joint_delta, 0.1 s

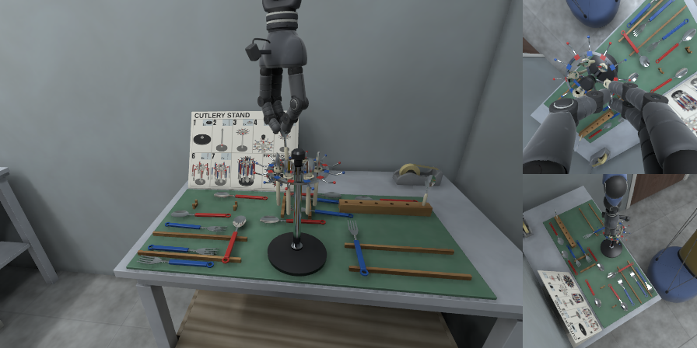R joints 109 46 -121 118 -71 6 114, 645 -274 343, -6 -1 -100, 70 71 -5, 0, tips 0 -9 176, 15 7 178, -15 10 177. Torso joints 896. Base. Camera 76 -320 504, 88 16 -44, 15 -99 -5

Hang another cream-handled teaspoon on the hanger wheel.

R496488496504500497410501t500512495i500488495m500492497 T501 B500500500
